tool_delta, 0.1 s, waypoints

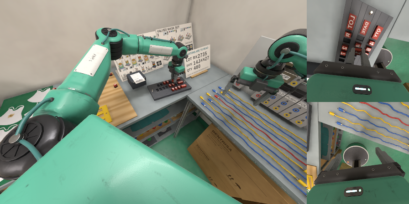R 372 331 292, 0 100 0, 87 0 -49, 110. L 147 479 597, 0 100 -2, 53 -2 -85, 19. Base. Head 29 51. Camera 562, 0 78 63, 100 0 0

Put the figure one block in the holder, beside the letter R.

R500499500500500500500 L526505505501501517481 B500500500
